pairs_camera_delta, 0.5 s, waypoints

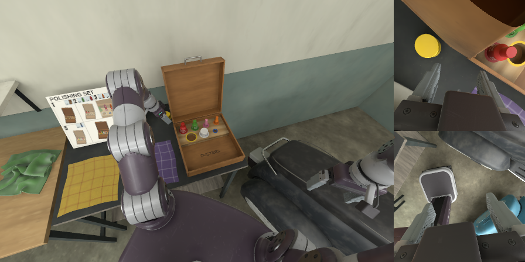R 404 184 483, 0 59 81, 93 29 -21, 94. L -183 -76 911, 28 39 88, 63 61 -47, 66. Base. Head 21 54. Camera 801, 0 -59 -81

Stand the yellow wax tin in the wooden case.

R: position x=+0 y=+0 z=+0 rotation rx=-0.1 ry=+0.0 rz=+0.0 | L: position x=-30 y=-47 z=+73 rotation rx=+1.4 ry=+5.0 rz=+5.9 | base forward=+0 left=+0 turn_left=+0.0
